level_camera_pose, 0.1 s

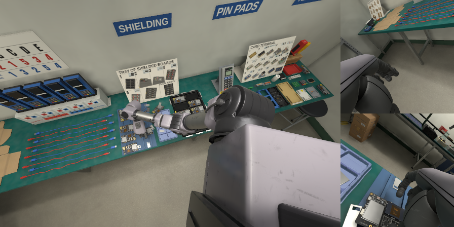R -184 868 244, 0 100 -1, 22 -1 -98, 30, tips 16 15 109, 24 77 110, 5 44 74, -11 40 66, -27 38 59. L -222 706 -375, 0 100 0, 97 0 -24, 96, tips 15 12 123, 26 -105 124, 5 -106 125, -16 -106 122, -40 -102 103. Base. Head -76 66. Camera 900, 0 91 41, 100 0 0
R454717311500600499522499402030t500500500i500500500m500500500r500500500l500500500 L444677156500600500597500476096t500500500i500500500m500500500r500500500l500500500 B500500500 E500500

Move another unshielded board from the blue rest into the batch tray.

R454717311500600499521499402030
